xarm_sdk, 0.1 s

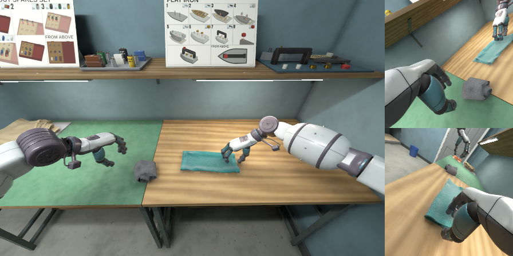R 735 -218 804, 1 9 -100, 5 99 10, 45, tips 21 24 153, 30 89 155, 6 89 154. L 647 329 928, 19 -9 -98, -88 42 -21, 44, tips 22 -26 153, 30 -90 154, 6 -91 154. Base. Head 0 37. Camera 223 0 1403, 80 0 -60, 0 -100 0
right.set_servo_cartesian([735.1, -217.9, 804.0, 174.5, 0.5, 177.2])
right.set_gripper_position(318)
right.move_thumb(21.3, 24.3, 153.3)
right.move_index(30.0, 89.2, 154.7)
right.move_middle(5.8, 89.3, 154.3)
left.set_servo_cartesian([646.8, 328.5, 927.7, -167.8, 0.0, -115.2])
left.set_gripper_position(317)
left.move_thumb(21.5, -25.7, 153.2)
left.move_index(30.0, -90.5, 154.4)
left.move_middle(5.6, -90.6, 154.3)
base.move(0.0, 0.0, 0.0)
head.move(0.0, 37.1)

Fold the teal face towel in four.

right.set_servo_cartesian([735.1, -213.8, 799.0, 174.1, 0.4, 177.2])
right.set_gripper_position(289)
right.move_thumb(21.8, 30.3, 152.9)
right.move_index(30.0, 86.3, 154.2)
left.set_servo_cartesian([647.7, 328.6, 927.3, -167.9, 0.0, -115.2])
left.set_gripper_position(319)
left.move_thumb(21.6, -25.5, 153.3)
left.move_middle(5.7, -90.5, 154.3)
